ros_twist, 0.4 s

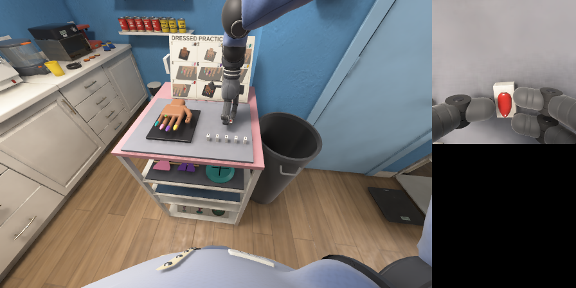R 637 -38 30, -14 1 -99, 96 -25 -14, 17, tips 0 -21 159, 15 18 159, -15 19 159. Camera 135 -1 430, 67 2 -74, 3 -100 0

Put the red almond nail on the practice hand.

twist: {linear: {x: 0.001, y: 0.000, z: 0.012}, angular: {x: 0.00, y: -0.25, z: 0.31}}
gripper: {position: 0.018}
thumb: {thumb_x: 0.000, thumb_y: 0.000, thumb_z: 0.000}
index: {index_x: 0.000, index_y: 0.003, index_z: 0.003}
middle: {middle_x: 0.000, middle_y: -0.001, middle_z: 0.002}
